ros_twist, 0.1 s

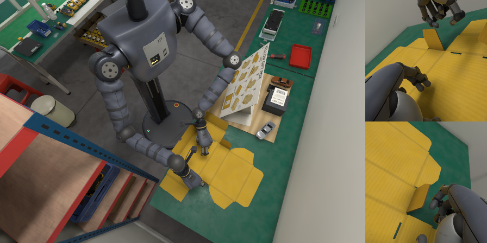R 577 -261 867, -14 0 -99, 99 6 -14, 30, tips 16 16 107, 16 78 107, 7 44 75, -10 40 66, -22 39 59. L 495 -108 824, 11 -24 -97, -91 37 -20, 55, tips 15 -12 124, 24 -81 125, 6 -81 125, -10 -40 66, -21 -39 59. Base. Camera 648 -331 1815, -32 26 -91, 72 70 -6

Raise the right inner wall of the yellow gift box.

right_twist: {linear: {x: -0.079, y: -0.167, z: -0.040}, angular: {x: 0.00, y: -0.06, z: -0.71}}
right_gripper: {position: 0.030}
right_thumb: {thumb_x: 0.000, thumb_y: 0.000, thumb_z: 0.000}
right_index: {index_x: 0.000, index_y: 0.000, index_z: 0.000}
right_middle: {middle_x: 0.000, middle_y: 0.000, middle_z: 0.000}
right_ring: {ring_x: 0.000, ring_y: 0.000, ring_z: 0.000}
right_little: {little_x: 0.000, little_y: 0.000, little_z: 0.000}
left_twist: {linear: {x: 0.000, y: 0.000, z: 0.000}, angular: {x: 0.00, y: 0.00, z: 0.00}}
left_gripper: {position: 0.059}
left_thumb: {thumb_x: 0.000, thumb_y: 0.000, thumb_z: 0.000}
left_index: {index_x: 0.000, index_y: 0.000, index_z: 0.000}
left_middle: {middle_x: 0.000, middle_y: 0.000, middle_z: 0.000}
left_ring: {ring_x: 0.000, ring_y: 0.000, ring_z: 0.000}
left_little: {little_x: 0.000, little_y: 0.000, little_z: 0.000}
cmd_vel: {linear: {x: 0.000, y: 0.000}, angular: {z: 0.00}}
